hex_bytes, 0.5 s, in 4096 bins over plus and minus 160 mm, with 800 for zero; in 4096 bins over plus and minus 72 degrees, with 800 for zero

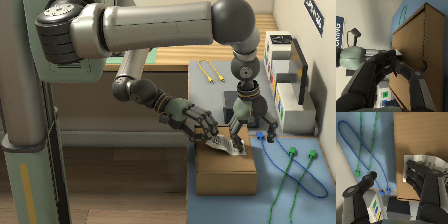R 231 843 1284, 16 99 1, -99 16 1, 68, tips 0 -44 145, 23 41 146, 0 41 146, -23 42 146. L 106 822 1289, 81 31 -50, -36 93 1, 0, tips 0 8 144, 23 0 144, 0 -6 147, -23 -2 145. Base. Camera 943, -1 50 86, 100 2 0

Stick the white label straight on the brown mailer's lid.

80080080080080080075C8008008008008157F980081080C800800800800800800800800800FEB8008418108007D77F980079981D8007DF7FC800800800
